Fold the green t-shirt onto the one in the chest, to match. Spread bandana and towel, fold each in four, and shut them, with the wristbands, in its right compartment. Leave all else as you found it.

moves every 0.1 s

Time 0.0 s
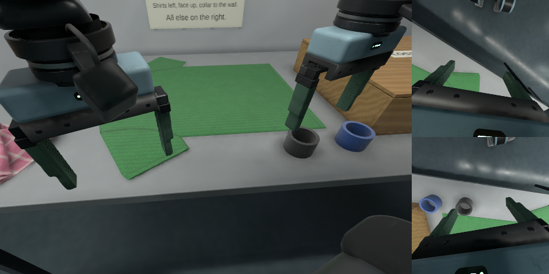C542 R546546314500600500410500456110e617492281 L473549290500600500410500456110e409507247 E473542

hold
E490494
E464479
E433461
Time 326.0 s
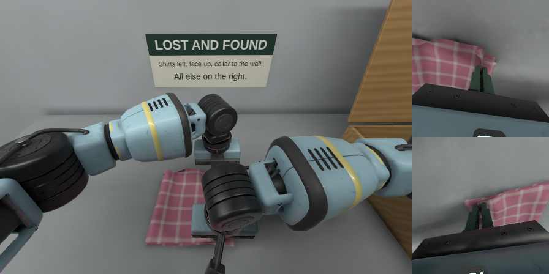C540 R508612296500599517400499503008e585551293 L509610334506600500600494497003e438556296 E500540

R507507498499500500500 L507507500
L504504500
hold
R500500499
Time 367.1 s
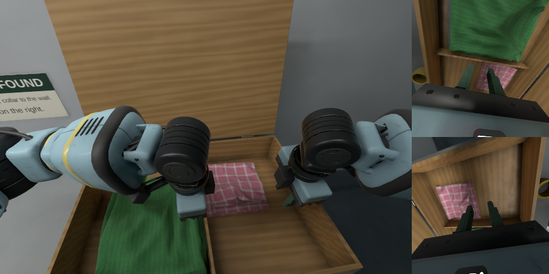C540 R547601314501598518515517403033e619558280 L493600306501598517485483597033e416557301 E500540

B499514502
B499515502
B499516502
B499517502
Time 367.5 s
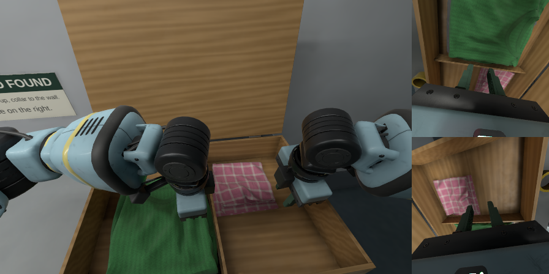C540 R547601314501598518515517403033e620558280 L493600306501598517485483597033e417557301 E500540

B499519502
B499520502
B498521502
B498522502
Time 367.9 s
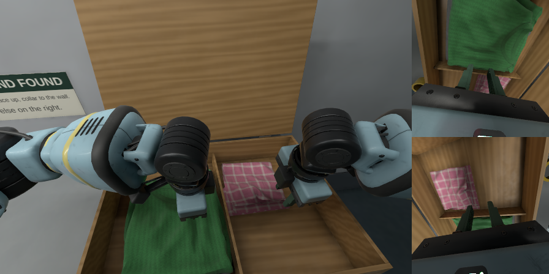C540 R547601314501598518515517403033e620558280 L493600306501598517485483597033e417557301 E500540

B499523502
B499523502
B498524503
B498526503
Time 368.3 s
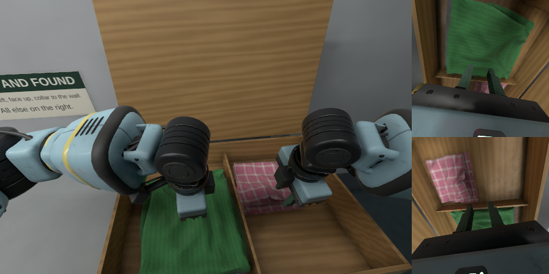C540 R547601314501598518515517403033e620558280 L493600306501598517485483597033e417557301 E500540

B498527503
B498528503
B498529503
B498530503
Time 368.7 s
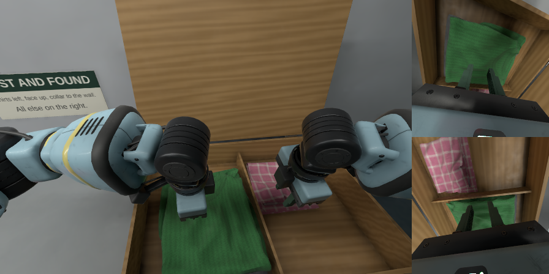C540 R547601314501598518515517403033e619558280 L493600306501598517485483597033e416557301 E500540

B498531503
B498531503
B498532504
B498533504
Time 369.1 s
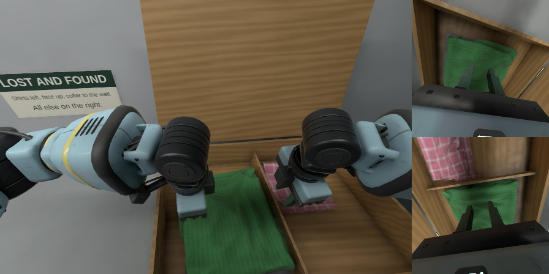C540 R547601314501598518515517403033e619558280 L493600306501598517485483597033e416557301 E500540

B498534504
B498534503
B498535503
B498536504
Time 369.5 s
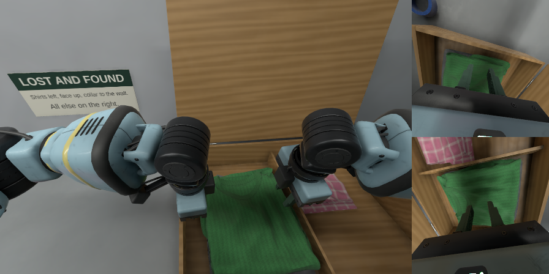C540 R547601314501598518515517403033e619558280 L493600306501598517485483597033e416557301 E500540

B497537504
B497537504
B498537504
B498538504
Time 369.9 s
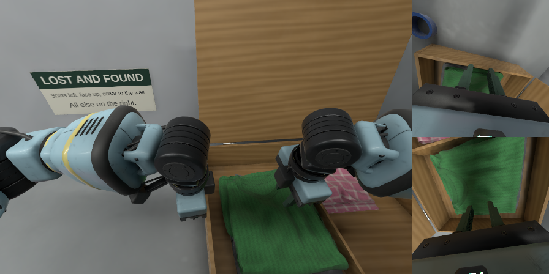C540 R548601314501598518515517403033e619558280 L493600306501598518485483597033e416557301 E500540

B497539504
B497539504
B497539504
B498539505
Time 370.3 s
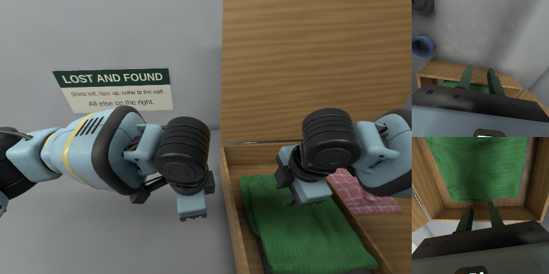C540 R547601314501598518515517403033e621558280 L493600306501598518485483597033e418557302 E500540

B498540505
B497540504
B497541504
B497541504
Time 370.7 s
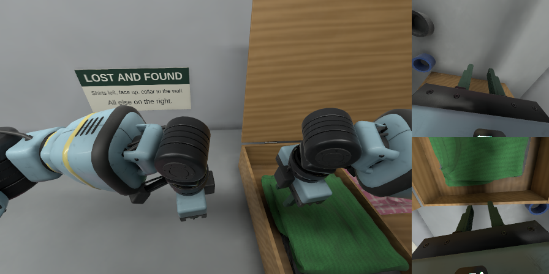C540 R547601314501598518515517403033e621558280 L493600306501598518485483597033e418557301 E500540

B497541504
B497541504
B498541505
B498541505
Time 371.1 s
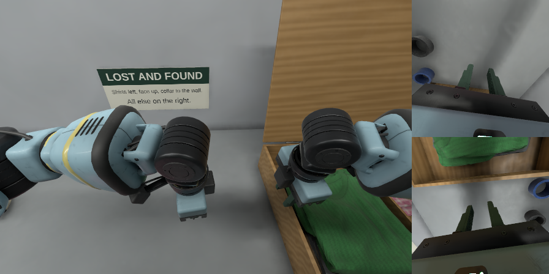C540 R547601314501598518515517403033e621558280 L493600306501598518485483597033e418557301 E500540

B497540504
B497541504
B497541505
B497541505
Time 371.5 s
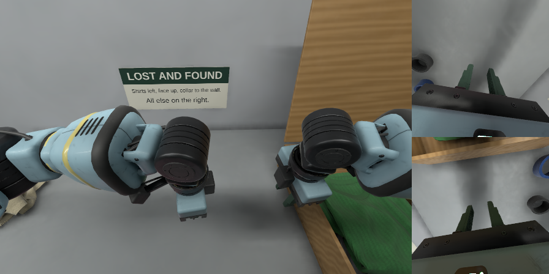C540 R547601314501598518515517403033e621558280 L493600306501598517485483597033e418557301 E500540

B498540504
B498540504
B497540504
B497540504
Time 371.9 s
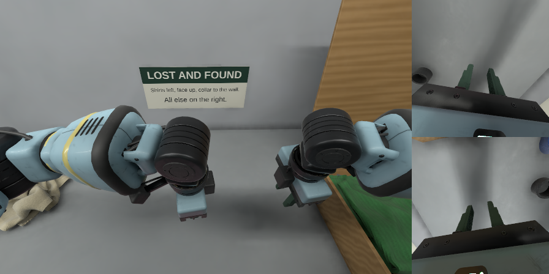C540 R547601314501598518515517403033e619558280 L493600306501598517485483597033e416557301 E500540

B497540504
B497539504
B498539504
B498538504
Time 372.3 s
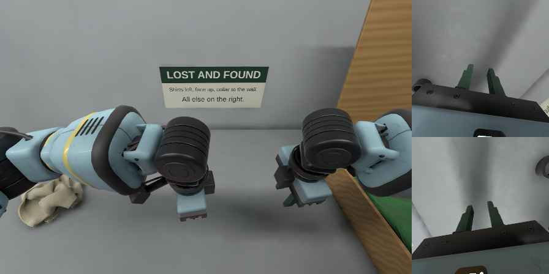C540 R547601314501598518515517403033e621558280 L493600306501598518485483597033e418557301 E500540

B498538504
B497537504
B497537504
B497536504
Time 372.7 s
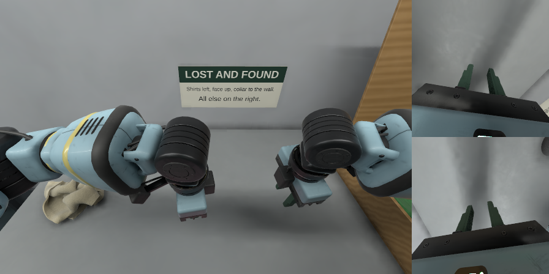C540 R547601314501598518515517403033e621558280 L493600306501598517485483597033e418557301 E500540

B498536504
B498535504
B498534504
B498533504
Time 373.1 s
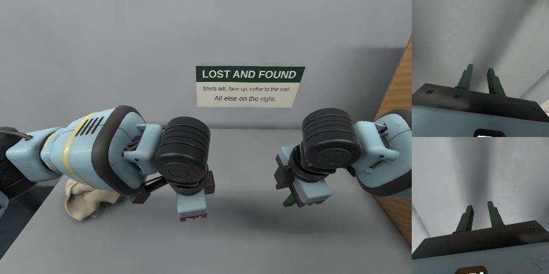C540 R548601314501598518515517403033e621558280 L493600306501598517485483597033e418557301 E500540

B498533503
B498532503
B498531503
B498530504
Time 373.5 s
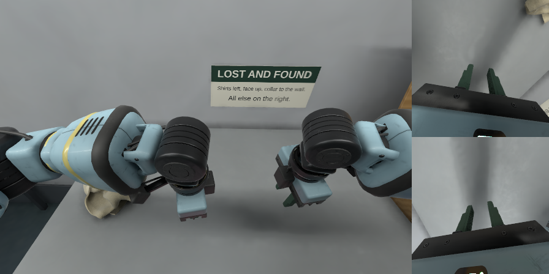C540 R548601314501598518515517403033e621558280 L493600306501598517485483597033e418557301 E500540

B498530503
B498529503
B498527503
B498526503
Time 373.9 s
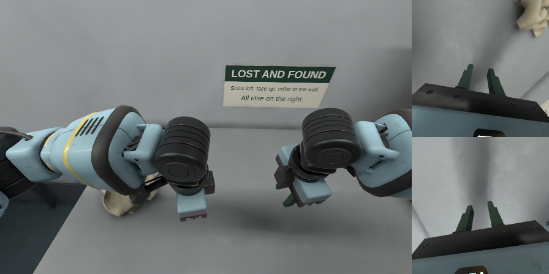C540 R548601314501598518515517403033e619558280 L493600306501598517485483597033e416557301 E500540

B498526503
B499525503
B499524502
B498522502
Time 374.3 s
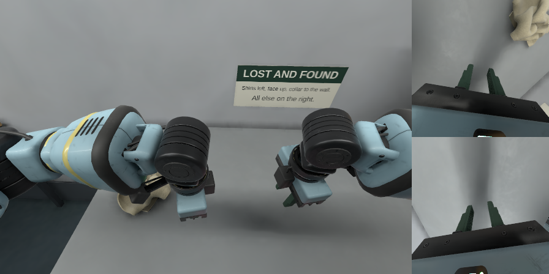C540 R548601314501598518515517403033e620558280 L493600306501598517485483597033e417557301 E500540

B498521502
B499520502
B499519502
B499518502
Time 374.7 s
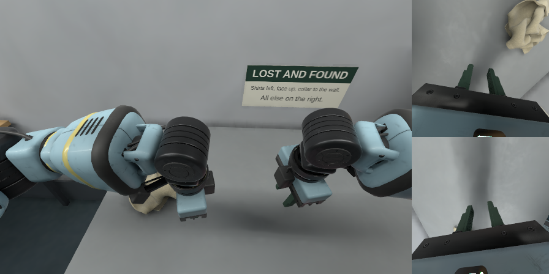C540 R548601314501598518515517403033e620558280 L493600306501598517485483597033e417557301 E500540

B499517502
B499516502
B499515502
B499513501
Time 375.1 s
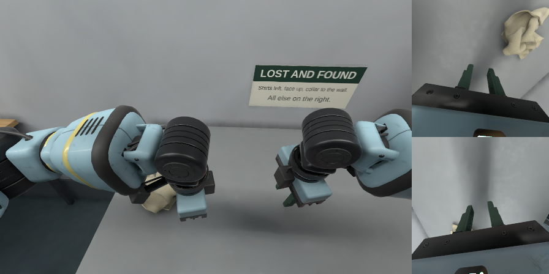C540 R548601314501598518515517403033e620558280 L493600306501598517485483597033e417557301 E500540

B499512501
B499511501
B500510501
B500508501
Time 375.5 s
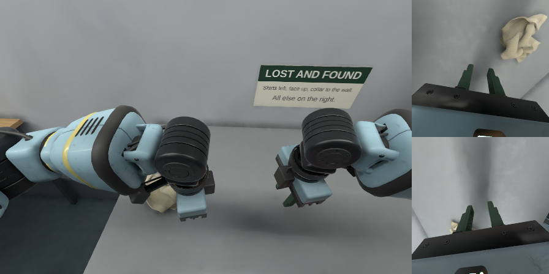C540 R548601314501598518515517403033e619558280 L493600306501598518485483597033e416557301 E500540

B499507501
B499506501
B500505501
hold
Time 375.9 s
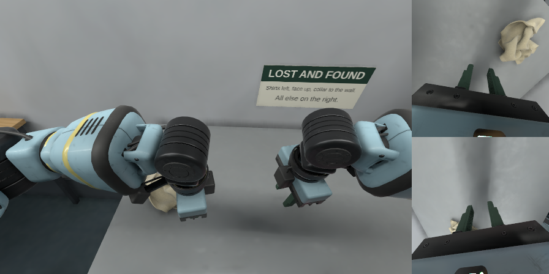C540 R547601314501598518515517403033e619558280 L493600306501598518485483597033e416557301 E500540

B500502500
hold
hold
hold
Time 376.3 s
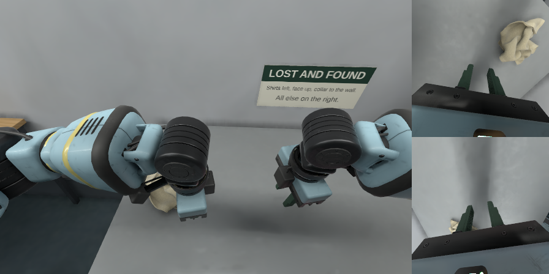C540 R547601314501598518515517403033e619558280 L493600306501598517485483597033e416557301 E500540

hold
R483507504499502500511 L487506516499502500517
R465513507498504501500 L474512532499503500500
R457516508497504501500 L467514539498504500500
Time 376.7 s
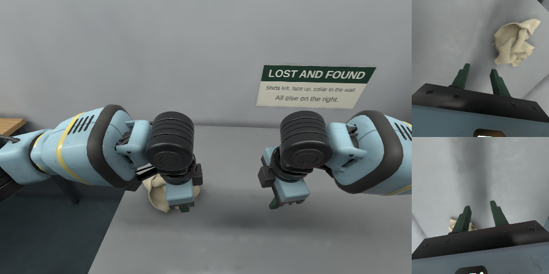C540 R538605316501599515511515402044e612560285 L486603315501599516488484598050e410559299 E500540

R458515508498505501500 L468513539498504501500
R460515508498505501500 L470513538499504501500
R461516508498505501500 L470513537499504501500
R460516508498505501500 L469513538499504501500
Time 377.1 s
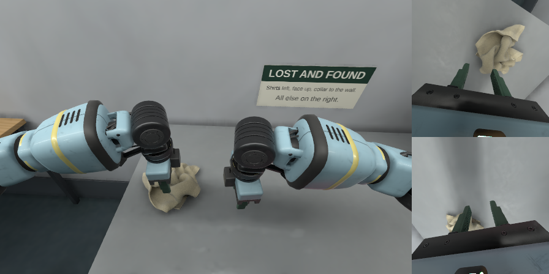C540 R520612320501599512503512401044e595565294 L472609332501599513495487599050e401560296 E500540

R459515508498504501500 L469513538499504500500
R459515508498504501500e460505511 L469513538499504500500
R459515508498505501500 L469513537499504501500
R459515508498505501500 L470514537499504501500
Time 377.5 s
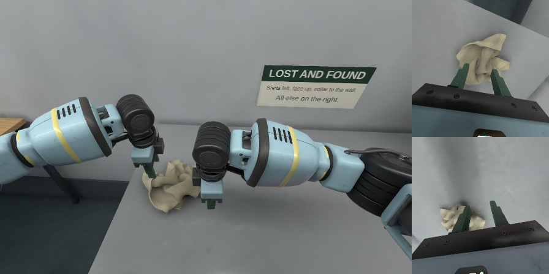C540 R504618323501600509497509400044e578568299 L461614347501599511500489599050e398561294 E500540

R460516508498504501500 L470514538499504500500e505499503
R460516508498504501500 L470513538499504500500
R462514507498504501500 L472511535499504501500
R477508504 L483508521
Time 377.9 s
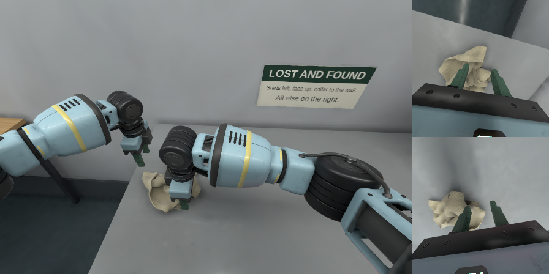C540 R486626327501600505490505401044e559571300 L447621365501600508507492599050e402561296 E500540

R493502502
R500500500
hold
R500500500500501500500
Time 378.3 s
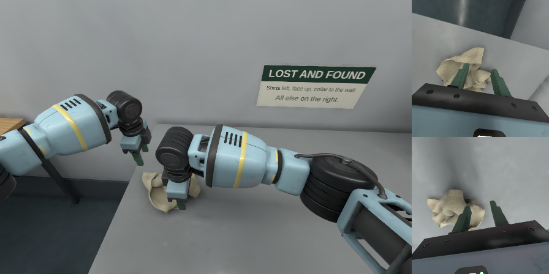C540 R485626327500600505490505401044e557571300 L446621365500600509507491599050e403562296 E500540

hold
R500500500
L499500501
hold
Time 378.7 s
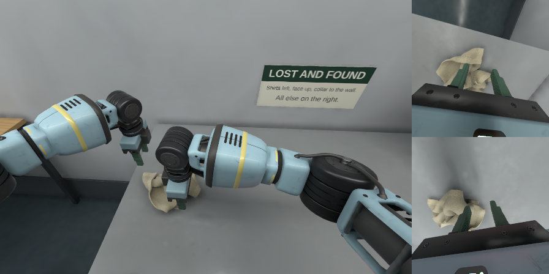C540 R485626327501600505489505401044e557571300 L446621365500600509507491599050e403562296 E500540

L500500500
hold
hold
R498509504501505500500 L503510502497501500492
R496519508501511500500 L505519504494501500500
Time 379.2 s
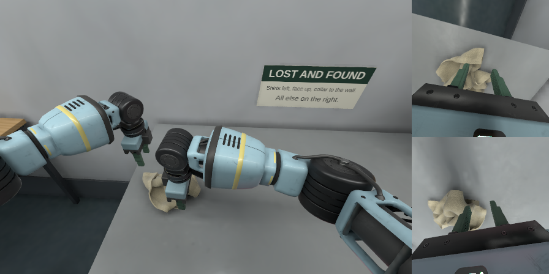C540 R485629328501600506484506401044e557572300 L447624366500600506508494600043e405562297 E500540

R496523509501514500500 L506524504493500500500
R496522510502514500500 L505522505493500500500
R496522509502513500500 L505522504493500501500
R496521508501513500500 L505521504494500501500
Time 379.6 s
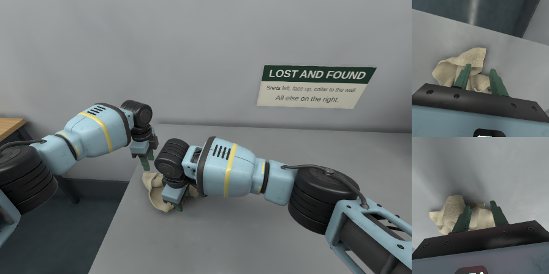C540 R483638332503600507464508407044e552577297 L449634368500600495508505600042e418566300 E500540

R497518505501508500500 L504517502
R499515502 L502513501
R500513500 L500512500
R500513500 L500512500500500500500
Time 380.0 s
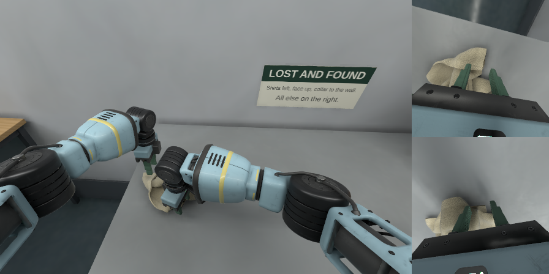C540 R483645333503600508460509409044e549580296 L450640368500600493508507599042e424569301 E500540

R500513500 L499511500
R499512501 L500510500
R496507502 L500509500
R494502502 L500506500
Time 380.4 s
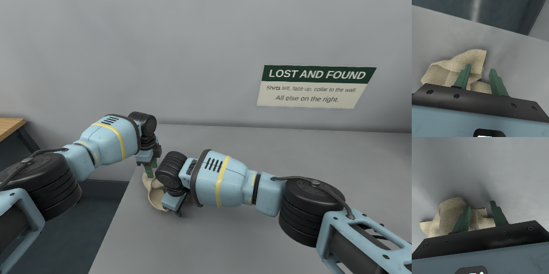C540 R482649334503600508460509409044e547582294 L450644368500600493508507599042e427571300 E500540

R492500503 L499504501
R492501504 L500504501
R492501503 L500505500
R493500503 L500505500
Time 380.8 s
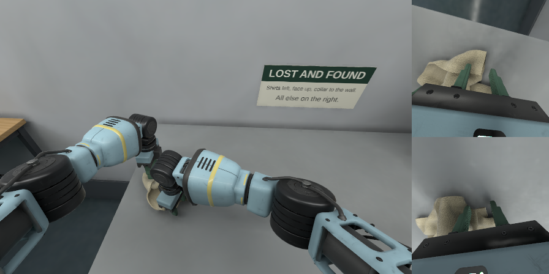C540 R479649335503600508460509409044e543581293 L450646368500600493508507599042e428572300 E500540

R496501502 L500504500
R498503501 L501503500
R500505500 L500503500
R500505500 L500503500
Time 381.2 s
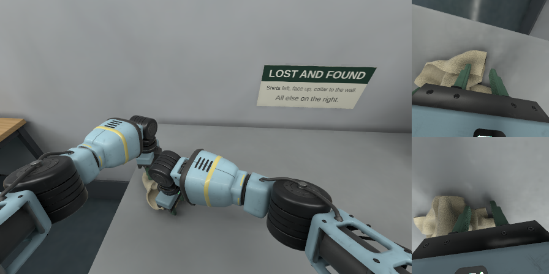C540 R478650336503600508460509409044e541581293 L450647368500600493508507599042e430573300 E500540

hold
hold
hold
L500500500500500500493
L499500499500500500486
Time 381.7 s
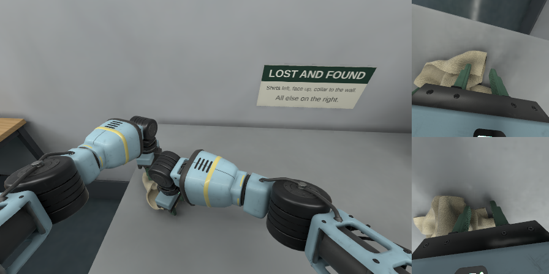C540 R477650336503600509460509409044e541581293 L450647368500600493508507599036e430573300 E500540

L499501498
L499501498500500500492
L500500498
L500500498500500500493
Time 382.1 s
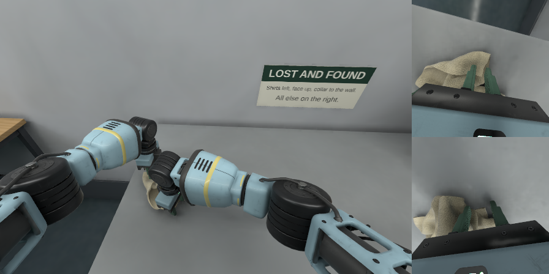C540 R477650336503600509460509409044e541581293 L450648367500600493508507599020e427573300 E500540

hold
L500500499500500500495
L500500498
L499501498500500500495
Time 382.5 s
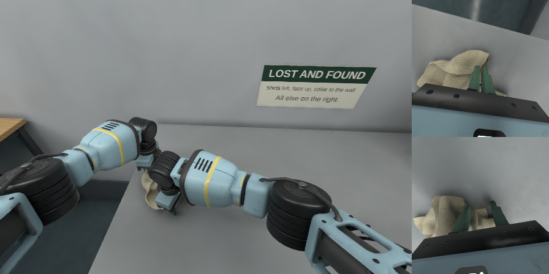C540 R477650336503600509460509409044e541581293 L450648366499600493508507599006e425574299 E500540

L500500498
L500500498
hold
hold
